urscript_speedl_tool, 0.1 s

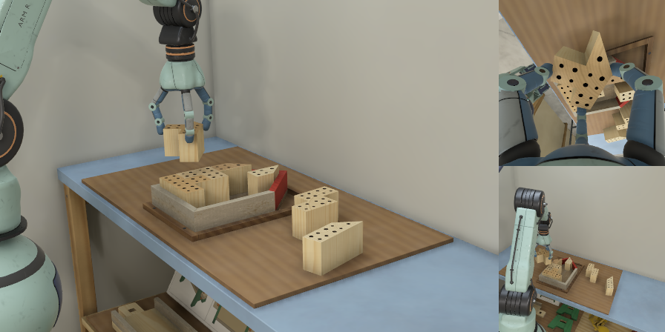R -150 417 1565, 0 100 1, 96 0 -28, 89, tips 0 -53 146, 46 26 147, -45 25 147. Base. Camera 576, -1 31 95, 100 4 0

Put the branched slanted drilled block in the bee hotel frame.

speedl(in_tool([-0.042, 0.129, 0.004, 0.01, 0.00, 1.33]), a=5)
rq_move(122)
set_thumb([0.000, 0.000, 0.000])
set_index([0.001, -0.015, -0.002])
set_middle([0.000, 0.000, 0.000])
set_base([0.000, 0.000, 0.00])
